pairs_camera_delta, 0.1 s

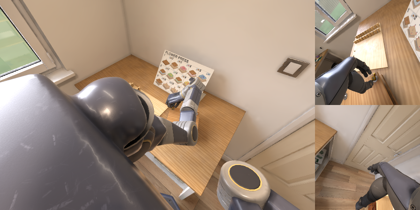R 466 358 290, 0 64 77, 85 -41 34, 96, tips 15 -12 123, 21 106 124, 4 106 125, -13 107 122, -28 104 102. L 106 5 882, 2 65 76, 97 17 -18, 16, tips 15 -31 124, 24 -63 126, 6 -62 125, -10 -40 66, -21 -39 60. Base. Head 58 50. Camera 1587, 0 -64 -77

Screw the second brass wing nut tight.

R: position x=+0 y=+0 z=+0 | L: position x=+0 y=+9 z=+11 rotation rx=+0.4 ry=-4.4 rz=-2.8 grip=-2 thumb thumb_x=+0 thumb_y=-2 thumb_z=+0 index index_x=+0 index_y=+2 index_z=+0 middle middle_x=+0 middle_y=+1 middle_z=+0 ring ring_x=+0 ring_y=+0 ring_z=+0 little little_x=+0 little_y=+0 little_z=+0 | base forward=+0 left=+0 turn_left=+0.0
